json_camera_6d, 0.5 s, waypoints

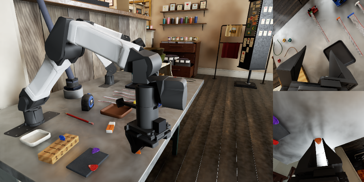R 1 164 506, 3 96 27, 71 -21 67, 24. L 56 -134 1102, 50 86 -8, -86 48 -17, 75. Camera 325, 0 -95 -31
{"right": {"position": [0.001, 0.164, 0.506], "rotation": [-0.706, -0.166, 0.688, 0.707, -0.213, 0.675], "gripper": 0.024}, "left": {"position": [0.056, -0.134, 1.102], "rotation": [0.112, -0.152, -0.982, -0.859, 0.482, -0.172], "gripper": 0.075}}

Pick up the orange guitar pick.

{"right": {"position": [0.001, 0.164, 0.507], "rotation": [-0.706, -0.167, 0.688, 0.707, -0.217, 0.673], "gripper": 0.021}, "left": {"position": [0.056, -0.134, 1.102], "rotation": [0.112, -0.151, -0.982, -0.859, 0.482, -0.172], "gripper": 0.073}}
